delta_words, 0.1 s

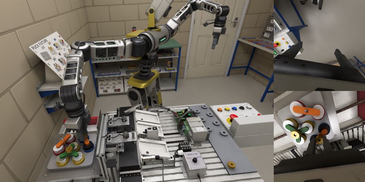R -244 495 459, 0 100 0, 8 0 100, 23. L 527 323 1087, 0 100 0, 52 0 85, 110. Base. Camera 1485, -2 53 85, 100 4 0

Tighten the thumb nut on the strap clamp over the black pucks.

R down 1 near 2 cw 1 close 13 L near 1
